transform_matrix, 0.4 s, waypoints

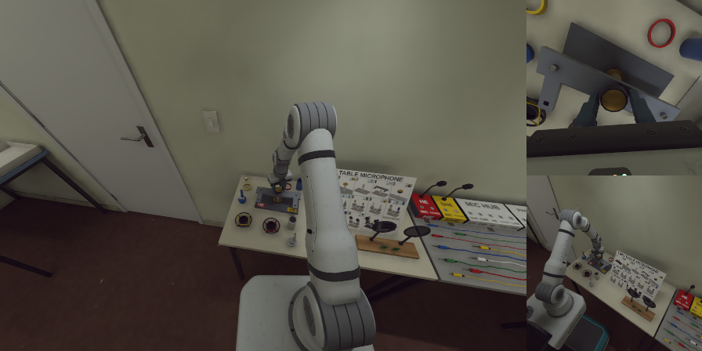R 606 72 110, 1 0 -100, 34 -94 0, 46. Base. Camera 4 150 849, 69 0 -72, 1 -100 0
matrix: 0.939 0.344 0.006 0.606 0.344 -0.939 0.002 0.072 0.007 0.000 -1.000 0.110; gripper: 0.046
base: 0.000 0.000 0.000

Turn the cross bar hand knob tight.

matrix: 0.207 0.978 0.007 0.607 0.978 -0.207 0.000 0.073 0.002 0.007 -1.000 0.110
